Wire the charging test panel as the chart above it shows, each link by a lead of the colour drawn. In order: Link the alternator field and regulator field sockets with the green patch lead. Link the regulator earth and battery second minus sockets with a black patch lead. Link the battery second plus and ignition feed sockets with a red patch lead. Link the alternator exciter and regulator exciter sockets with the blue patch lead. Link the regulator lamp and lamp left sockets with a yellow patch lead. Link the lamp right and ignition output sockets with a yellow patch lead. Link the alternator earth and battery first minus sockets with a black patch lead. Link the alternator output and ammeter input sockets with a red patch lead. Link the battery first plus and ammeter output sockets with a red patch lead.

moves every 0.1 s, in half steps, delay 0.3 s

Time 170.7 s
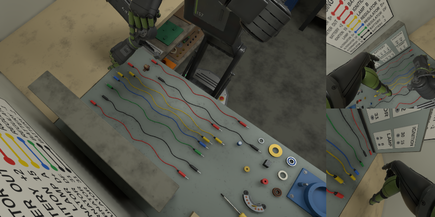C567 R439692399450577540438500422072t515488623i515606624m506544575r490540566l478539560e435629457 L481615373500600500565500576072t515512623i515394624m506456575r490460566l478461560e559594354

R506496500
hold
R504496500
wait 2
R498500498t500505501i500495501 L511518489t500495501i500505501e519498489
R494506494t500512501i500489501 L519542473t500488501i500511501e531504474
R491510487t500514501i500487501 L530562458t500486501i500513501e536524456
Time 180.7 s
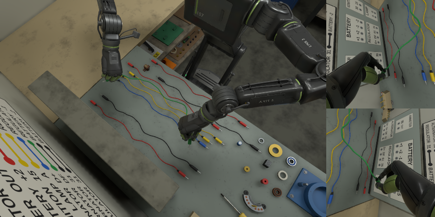C567 R438680365453588493535512407001t515535624i516557626m507545563r490543556l478542551e435625464 L516680299502587451598488483000t515463625i517442626m507455563r490457556l478459551e611626328

R533514446484468509500t501511496i502489496 L474512501491534516500
R539526444486468507500t501513496i502487495 L474522503491534514500t502485495i502514495
R545536440490468505500t501509498i502491497 L474534507491534510500t502484494i502516494
R549548438494472504500t501510497i502490497 L471544511496530506500t502486495i502514495
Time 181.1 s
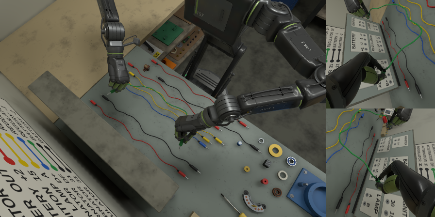C567 R444681353452582470556503417001t515535624i516557626m507545563r490543556l478542551e435628460 L509680298479582447592497460000t515463625i516442626m507455563r490457556l478459551e613631328

R551560439496478502500t501509497i501492497 L471556511498524504500t502490497i501510497
R545570440t501510497i501490497e526536429 L470566506t501492498i501508498
R535574442t501512496i501488496 L468568500m500500501r500501501l501500501
R513568447t501513496i502487496 L465562488500502500500t501491497i501509497m500500502e450536495
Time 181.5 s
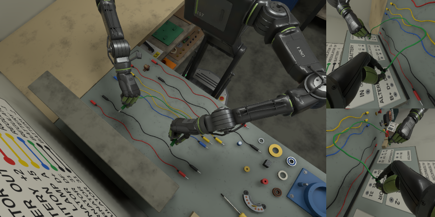C567 R454690338457578455573500431001t515535624i516557626m507545563r490543556l478542551e437634448 L502689298462578450580500440000t515464625i516442626m507455563r490457556l478459551e610638326

R490556453498500500500t502514496i503486495 L463552476e444536497
R476536465t502515495i503485494 L467534472r500500501l500500501
R475518477 L475518477
R483506489t502512496i501488495 L487508487m500501501
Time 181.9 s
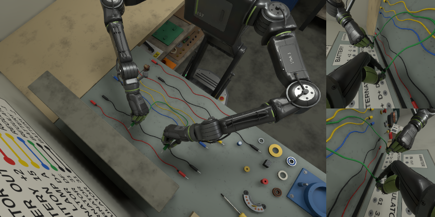C567 R460706325459578453575500434001t515535624i516557626m507545563r490543556l478542551e443643434 L495704296460578452577501437001t515464625i516441626m507455564r490458557l479459552e602647325

R492502498t501508498i500492498 L494500496
Rt501507498i500493498m500500501r500499501l501499501 L498498500
Rm500500502
R500498504r500499501
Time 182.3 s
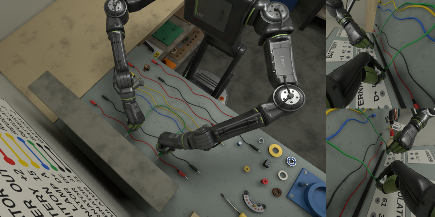C567 R455710319459578453575499434001t515535624i516557626m507545563r490543556l478542551e447649429 L490708291460578451578500437000t515464625i516441626m507456565r490458558l478459553e594652325

Rr500500501l500500501
L500496502
R496498504500498500500 L498496496498500502500
R492498506500496500500 L497498490
R492498506500496498500 L497500486
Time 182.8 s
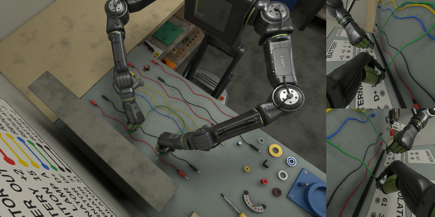C567 R455711319459578453575499434001t515535624i516557626m507545565r490542558l478541552e447650429 L490708291460578451578500437000t515464625i516441626m507456566r490458558l478459553e594653325

L495498488500502502500
L494498492
L494496494498500500500
R500498500 L496496496
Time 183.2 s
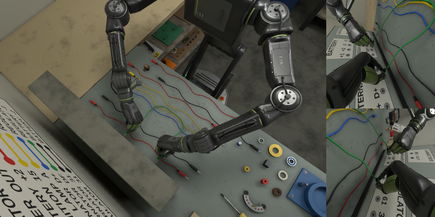C567 R454711319460578452576499436001t515535624i516557626m507545565r490542558l478541553e446652429 L489709287459577451577501437000t515464625i516441626m507456566r490458558l478459553e593654325

R496498498 L496496498
R496498496 L496498500
R496496496 L496498500
R496496500500502502500 L496498500
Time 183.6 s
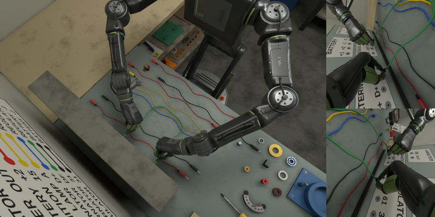C567 R453711319460578452576499435001t515535624i516557626m507545565r490542558l478541553e447652429 L488708285459576450577500436000t515464625i516441626m507456566r490458558l478459553e591655325

hold
R502496502500500500500 L500496502
hold
R500498504
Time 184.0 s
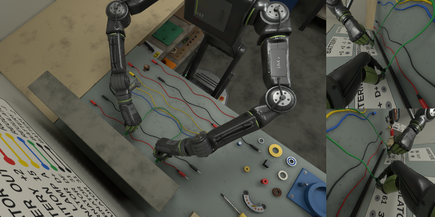C567 R452711318460578452576500435001t515535624i516557626m507545565r490542558l478541553e447653428 L487709285459576450577500436000t515464625i516441626m507456566r490458558l478459553e589656325

hold
hold
hold
hold
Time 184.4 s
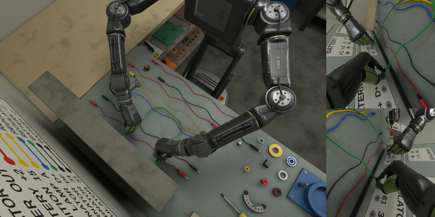C567 R452711318460578452576500435001t515535624i516557626m507545565r490542558l478541553e448653428 L487709285459576450577500436000t515464625i516441626m507456566r490458558l478459553e589656325

R500496506
hold
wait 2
R500498500t502509497i502491497 L500496502500502500500t501490497i502510497
R500498498500502500500r500500499 L498496500t501489497i502511497m500499499r500500499l501500499
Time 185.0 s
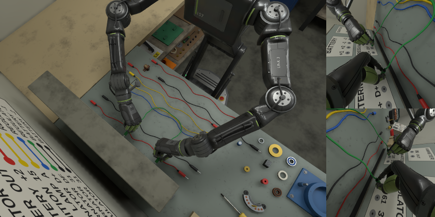C567 R452711318460578452576499435001t514535624i516557626m507545565r490542558l478541553e447653428 L487709285459576450577500436000t515464625i516441626m507456566r490458558l478459553e589656325

R496498498m500500499l501500499 L496496498500502500500m500499498
R492496498t501510497i501491497 L494498496t500488496i501512496l500500499
R492498498i501490497l500500499 L492498496t500487496i502514495r500499499
R492498496t500512496i501488496m500500499r500501499 L492498494t500485495i502516494m500500499
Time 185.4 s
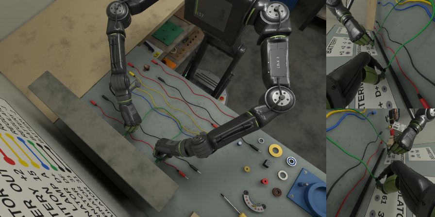C567 R452711317460578453576500435001t515535624i517557626m507545565r490542558l478541552e448653427 L487708284458576451576500435000t515464625i516441626m507455565r490458558l479459552e589656325

R492500496t501514495i502486495 Lt500483494i503517494
R492500496t501516495i502485495 L496498496t500481493i503518493r500500499l500499499
Rt502517494i503483493 Lt501479492i504520492
R496496502t502519493i503481492 L498496500
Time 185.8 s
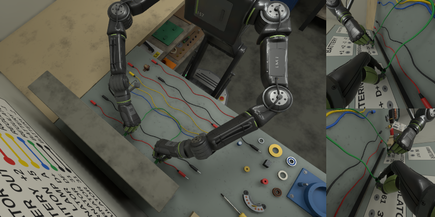C567 R451710317460579453576500435001t515535624i516557626m507545563r490543557l478541551e449654427 L486708283458577451576501435000t515464625i516442626m507455563r490457557l478459552e587657326

L496496500t501480493
Lt501483494i500519493
Rt502518494i503482493 Lt500481493i499521492
Lt500481493i499521491
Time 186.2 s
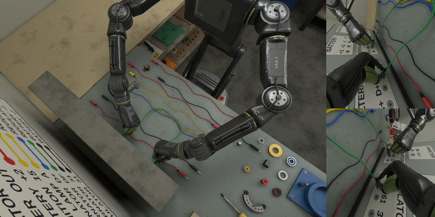C567 R451711316460578453576500435000t515535624i516557626m507545563r490543556l478541551e449654426 L486708283458576451576501435000t516463624i520442627m507455563r490457556l478458551e586657326

Lt501481493
hold
Rt501514495i502486495 Lt501485495i503515495
R498498502498502502500t500505499i500495499 L498496502502496498500t500495499i501505499
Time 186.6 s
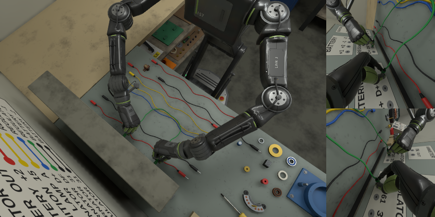C567 R451711316460578453576500435000t516536624i517557626m507545563r490543556l478541551e449654426 L486708283458577451576501435000t515463625i516442626m507455563r490457556l478458551e586657326

R502500504498504502500t500499500i500501500 L500496504504494496500t500501500i500499500
R504500508t500497500i500503500e498486502 L502496508t500503500i499497500
R507498514t500497500 L507498512t500504499i499496499
R519498523 L519502525
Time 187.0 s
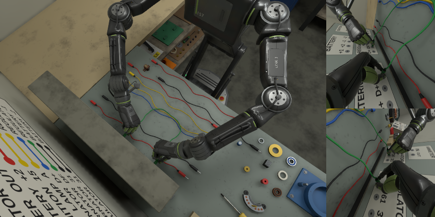C567 R451711316459578453575500434001t515535624i517558627m507545563r490543556l478541551e449654426 L486708283460578452577501437001t515464625i516441627m507455563r490457556l478458551e586656326

R526500531t500504500i499496499m500499511r500497510l501498508 L526504533t500498499i501503499m500501511r500503510l501503509
R517498523t500508498i500489497m500499510r500497509 L517500523t501490498i502512497m500501510r500503509l501503508
R506498508t501517494i502480492m500500505r500499504l501499504 L504498506t500496500i501505500m499500509r500502508l501502507
R498500500t500503499i500496499m500500503r500500502l500500502 Lt501494498i501506498m499500502r500500502l500500502
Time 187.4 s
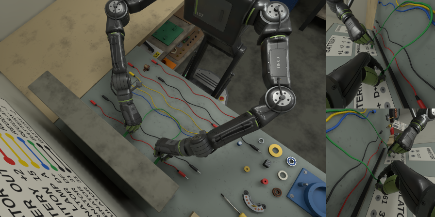C567 R453711319458578453575500433005t515532624i517561626m507545564r490543557l478541552e447650428 L488709286461578452578501437006t515468624i515438626m507455563r490457556l478458551e589655325

R496500496t501508498i502492497m500500499r500500499l500500499 L494498498t502483493i503516493m500500498r500499498l500499498e484496499
R488498491t502516495i503485494m500500497r500500497l500500497 L491498489t502475489i504524488r500500497l501500497
R481498487t501518493i503483492r500500497l501500497 L485498481t502474488i504524487m500500497r500500497l501499497
R473498481t501516494i502484493m500500497r500500497l501501498 L481500475i503524487m500500497r500500497l501499498
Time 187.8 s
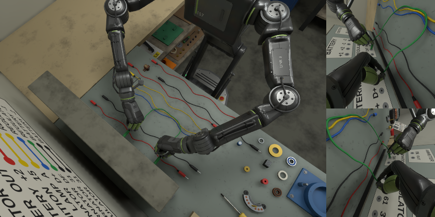C567 R454711320458578453575500433000t516537623i516553625m507543573r490540565l479539559e446649429 L490709287460578452578501437000t516462623i517446624m506456574r490460566l479461559e592655325

R467500476t499513495i500486494m500500497r500500497l501501498 L477498471t502476489i504523488m500500497r500500497l500500498
R469502478t499512496i499488495m500500497l500501498 L477500471t502477490i504522489m500500497r500500497l500500498
R473504481t499510497i499489496m500500497r500501497l500500498 L481500475t501483493i503517492m500500497r500500497l500500498
Rt500509497i501491496m500500497l500500498 L481498473m500500497l500499498
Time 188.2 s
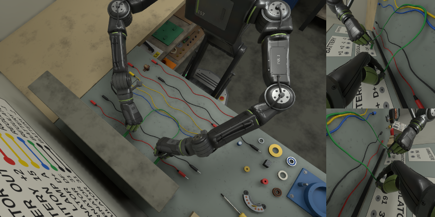C567 R453711319459578453575500434000t518538623i520554625m507544569r490540561l479540555e448652427 L488709285461579453577501437000t516461623i517446624m506456569r490460561l479460555e587656326

Rm500500497r500501498l500501498 Lm500500497r499499498l500499498
Rm500501498 Lt501481493i503518492m500500497l500499498
R473500483t500512496i501487495r499501499 L481500475t501477491i503521490m500499498r500499499
Rt500516495i502484494 Lt502475489i504523488m500499498r500499499
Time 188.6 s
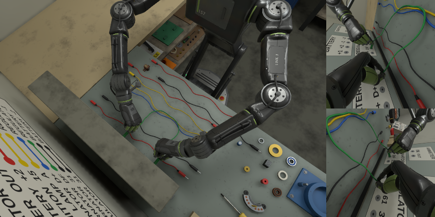C567 R452711318459579454575500434000t517538623i518553625m507544565r490541558l479540552e450655426 L488709285461579453577501436000t516461623i517446624m506456566r491460558l479459553e584657326

Rt500517494i502483493m500500501 Lt501476489
R473502483t500518493i501482492 Lt501477490i503523489r500499499
Rt497519492 Li504522489r500499499
Rt497514495i497487494m500501498r500501498l500501499 L481498473
Rt499509497i500491496 Li503521490
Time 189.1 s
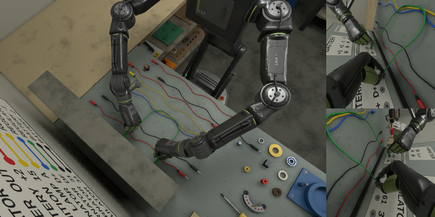C567 R452711317459579453575500434000t520538624i523553625m507545563r490542557l478541552e450655425 L488710285461579454577501436000t517461623i517446624m506455563r490458557l478459551e584657326

Rt500511497i501490496r500501499 Lt501478491
Rt499512496i500488495 Lt501479491i503520490
Rt500516494i502484493m500500501 L481500473
Rt500518493i502483492 Li502519491
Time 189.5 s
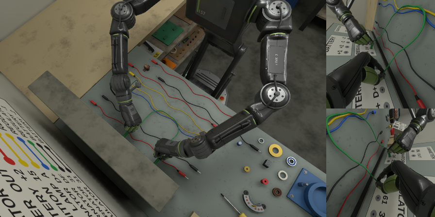C567 R452711318460579454575500434000t517538623i518553624m507546562r490543555l478542551e450655425 L488709285461579453577501436000t517461623i518446624m506455562r490458556l478459551e583657326

Rt501519493i503482492 L481498471t500478491i502520491
Rt498520492i498481491 L481498471t501477490i503521490
hold
Rt499516494i501484493 Lt500478490i502520490
Lt500478491i502519491
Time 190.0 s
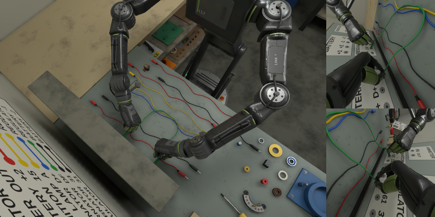C567 R451711317459579453575500434000t521538623i523553625m507546563r490543555l478542551e450655425 L487710285461580454577501436000t518461623i518447624m506455562r490458556l478459551e583657326

R479500489t497515495i498485494m500499500r500500501 L485496477t500480492i502518492m500500501
R494500502t495507497i495492496m500498504r500500503l500500502 L496496496t499489496i500509496m500501504r500500503l500501501
R507492514t495497500i495503499m500500506r500498508l501497505e479460521 L505490510t497503500i498497500m500501506r500501504l501502505
R515476523t497492501i497511501m499499509r500498505l501498506 L511478519t497509501i497489501m500502508r500502508l501502507
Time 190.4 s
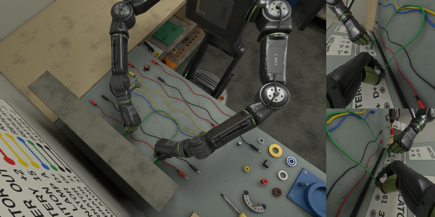C567 R451711317459579453575500434000t521538623i523553625m507546563r490543555l478542551e450655425 L487710285461579454577501436000t518461623i519447624m506455562r490458556l478459551e583657326

R524462537498504502500t498491501i497512501m499499507r500499503l500499503 L523466529498498500500t497510502i497488502m500500505r500501504l500501506e540464492
R529456566500506500500t499494501i498508501m500500502r500500502l500500502 L542458542498494500500m500499504e558452495
R524456585500512500500i499502500m500500502l500500502e467462558 L558458547500486500500t499503500i499497500m500500502r500500502l500500502
R512468583504524496500r500500502 L556470539502476496500t500500499m500500502
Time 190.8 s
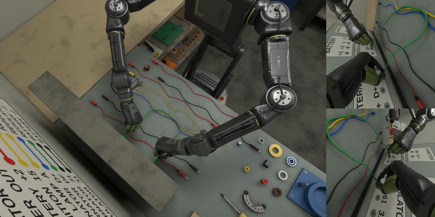C567 R453710320458578453574500433001t516535623i517557624m506544569r490541562l479540555e446648429 L488708286461578452578501437000t516465623i517443624m506457569r490459561l479461556e590654325

R496484570508532494500r500500502l500500502 L549484529505468490500t500499500i500501500m500500502
R485492555510532493500 L539490518509466488500r500500502
R481496549515532491500r500499501 L536494510511466487500
R480496545516532491500r500499501l501499501 L534496508511468485500e502468504
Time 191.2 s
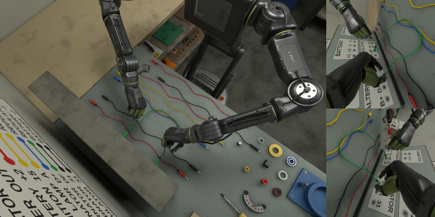C567 R457702335454579458567500426010t515529624i515564625m506543574r490541564l478540558e440639440 L499701295467579448584500446010t515471624i515435625m506456573r490459564l479461559e603642325

R480494543516530491500 L534494506511468485500e498470504
R478496543518530493500 L532496504509468484500
R474498541518530493500 L528498501507468482500
R470502536516530495500 L526502497507468482500
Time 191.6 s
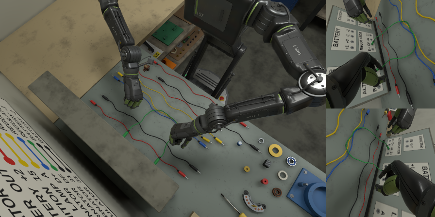C567 R453701347451585478547505412010t515529624i515564625m506543574r490540566l478540559e437638446 L508700297487585449594494468010t515470625i515436626m507456574r490459566l479461560e606633326

R464504534516532499500 L524504491503468484500
R462506532514532503500 L523508487499466486500
R460506530510532505500e502492496 L519510483495466490500
R459508526506532508500e502494496 L517512481490466493500
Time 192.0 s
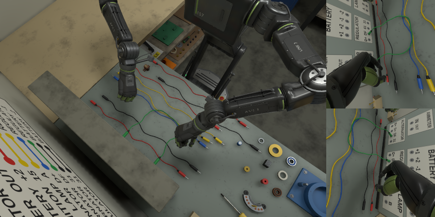C567 R448701356453588501527515405010t515529624i515564625m506543574r490540566l479539560e437636448 L515700297510588454598484491009t515470625i515436625m507456574r490459566l479461560e604629326

R459508524501532512500e502500494 L515514481486468497500
R459512522497532516500 L513514479484468501500
R459512516493530518500 L509514476482468503500
R461514514491528518500 L507516474482470505500e470510498
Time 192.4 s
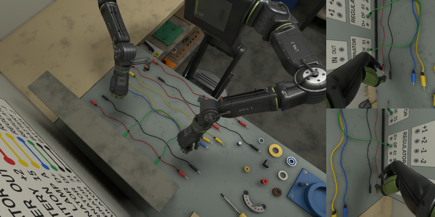C567 R438703363453586519502523403010t515529624i515564625m506543574r490540566l479539560e437634447 L520703293528586457596477517009t515470625i515436625m507456574r490459566l479461560e600628326

R463514512489528517500 L505518476482470509500
R463516510489530515500 L503518476481470511500
R464520508489530515500 L501520476482470509500
R466524504489530513500 L499522476484470507500
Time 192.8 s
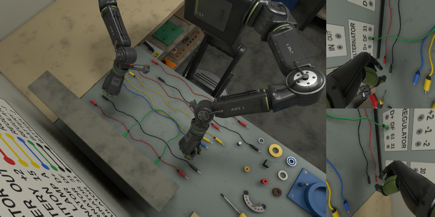C567 R429706367448581527477517404010t515529624i515564625m506543574r490540566l479539560e437636446 L523707288538581455589482542009t515470625i515436625m507456574r490459566l479461560e595630325

R468528500491530512500e514522469 L497526480488470507500e476520501
R472528497493528510500 L495528484490470507500e452526503
R480528493494524506500 L493528488492474504500e454528506
R488532493498518502500 L492526494498482500500e460528506
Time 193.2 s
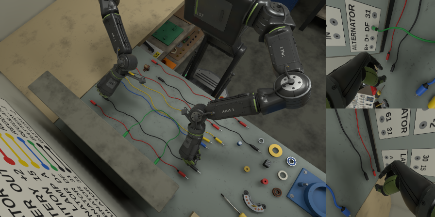C567 R421711368446578533454506411010t515529624i515564625m506543574r490540566l479539560e438641443 L524712282544577454577494563009t515470625i515436625m507456574r490459566l479461560e589636325

R492524492500510502500 L492516496500488500500
R498520494500504500500 L496514500
R500510498 L498510502
R502504500
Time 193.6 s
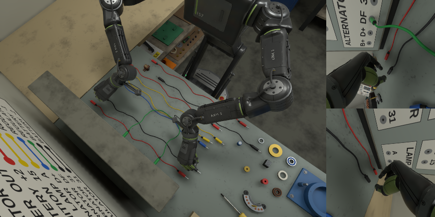C567 R416717367450577540438500421010t515529624i515564625m506543574r490540566l479539560e442647436 L523718279550576459564500577009t515470625i515436625m507456574r490459566l479461560e580641326

hold
hold
hold
hold
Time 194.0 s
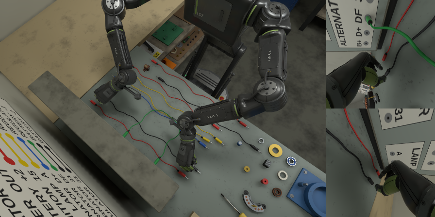C567 R415721365450577541437501423010t515529624i515564625m506543574r490540566l479539560e443649434 L522721278551576460562499578009t515470625i515436625m507456574r490459566l479461560e578643326

hold
R500496502
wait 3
R504514504 L506508494498502502500
R506530508498498502500 L511518491
R506534506 L508524492
R502526504e506512492 L504524498
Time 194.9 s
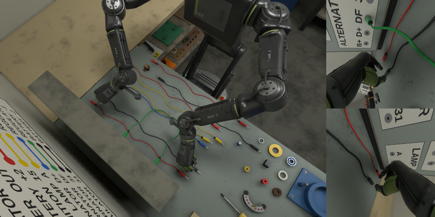C567 R415721365450577541437500422010t515529624i515564625m506543574r490540566l479539560e443649434 L522721278550576460563500578009t515470625i515436625m507456574r490459566l479461560e578643326

R500518502 L502518502
R502510500 L502510504
R502506502 L502508504
R502506502 Lt502501500
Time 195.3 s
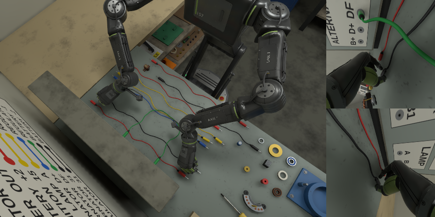C567 R416728366449576540438499422010t515529624i515564625m506543574r490540566l479539560e444653434 L523726276550576459563501578009t514470625i515436625m507456574r490459566l479461560e578646326

Rt502500500
Rt503500500i500499500 Lt503501500
hold
hold
R502508502t503505500i501495500 Lt503495500i501505500
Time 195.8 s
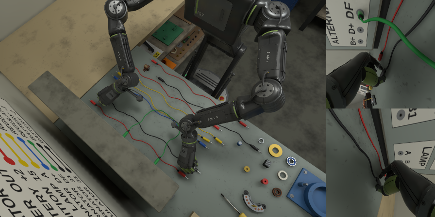C567 R416728366449576540438499422010t513529624i515564625m506543574r490540566l479539560e444654433 L523726276550576458563501578009t514471624i515436625m507456574r490459566l479461560e578647326

Rt502505500 Lt502495500
Ri501495500 Lt502494500i501506500
R502508504t502505500i501493500 Lt501495500i501507500
Rt501505500 Lt501495500i501508499
Ri501492499 Lt501495500i502509499
Rt501505500i502490499 Lt501498499i501507498
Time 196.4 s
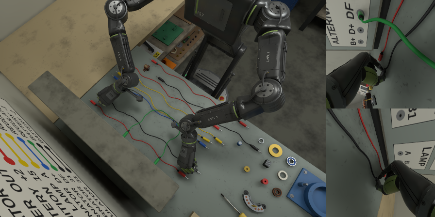C567 R416728366449576539438498422006t514532624i515563626m506543574r490540566l479539560e444654433 L523726276550576458563502578005t514467625i515438626m507456574r490459566l479461560e578647326

Rt501502499i501492498 Lt501494498i502511497m500500499r500500498l500500499
Rt502507498i502489496m500500498r500500498l500500498 Lt502490496i503515495m500500497r500500497l501500497
Rt502511496i502486494m500500497r500500497
Ri502487495m500500497r500500497l501500497 Lt501490497i502516495m500500497r500500497l501499497
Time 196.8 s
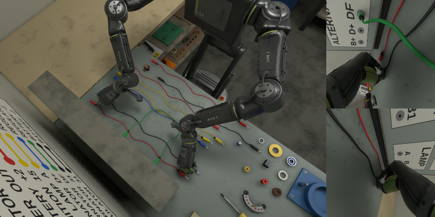C567 R416728365449576539438498422001t514536625i515560627m506543574r490540566l479539560e444654433 L523726276549576458563502578001t514464625i515440627m506456574r490459566l479461560e578647326

Rt502512496i503484495m500500497r500500497 Lt501491497i503516495m500500497r500500497
Rm500500497r500500497l501501497 Lm500500497l500500498
Lm500500497r500500497l500500498
Rt501511497m500500497r500500497l500500498
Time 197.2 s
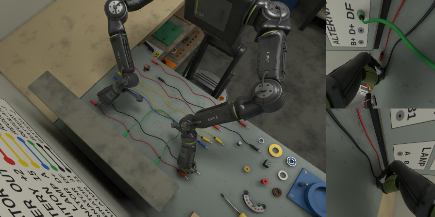C567 R416728365449576539438498422000t515536624i515559626m506544572r490540563l479539558e444653433 L523726276549576458563502578000t515463624i515440627m507456571r490459563l479461557e578647326

R504508506t501513496i503482494m500500497l500500498 L506508506t501489497i503517494m500500497r500500497l500499498
R504496506t501515495i503481493m500500497r500501497l500500498 L506498506t501488496i503519493m500500497l500499498
R504482506t502515495m500500497l500501498 L504482506m500500497r499499498
R506460504m500500497 L502460508t501486496m500500497l500499498
